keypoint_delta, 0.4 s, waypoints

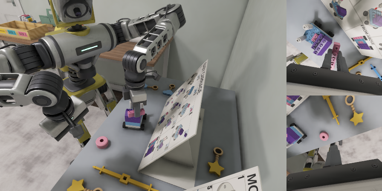R -202 415 348, 3 97 23, -55 21 -81, 0. L -25 445 480, 0 100 -1, 27 -1 -96, 15. Base. Camera 574, 0 61 80, 100 0 0

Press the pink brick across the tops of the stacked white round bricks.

R534511523511487530503490538 L497490568491501515511501488 B500500500
